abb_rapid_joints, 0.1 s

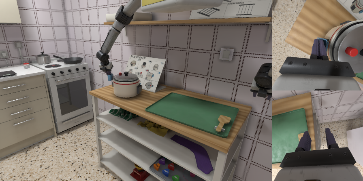R joints 41 42 -98 100 -11 -39 -99, 437 -147 1068, 62 34 -71, 48 -88 -1, 45. L joints -22 70 -98 61 -65 -49 38, -122 719 1020, 32 38 -87, 77 -64 0, 2. Torso joints 738. Base. Camera -420 -624 1372, 35 87 -35, 93 -37 0
T_ROB_R: MoveAbsJ [41.0,42.2,-97.5,100.2,-10.8,-38.9,-98.8], vmax, fine, tool0;
T_ROB_R: g_MoveTo 45.2;
T_ROB_L: MoveAbsJ [-22.3,69.5,-97.6,61.4,-64.6,-49.0,37.7], vmax, fine, tool0;
T_ROB_L: g_MoveTo 1.8;
Set_torso [737.5];
Set_base [0.0,0.0,0.0];

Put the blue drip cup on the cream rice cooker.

T_ROB_L: MoveAbsJ [-22.2,69.0,-97.5,60.5,-64.5,-48.8,37.9], vmax, fine, tool0;
T_ROB_L: g_MoveTo 0.0;
Set_base [-0.1,0.0,0.0];
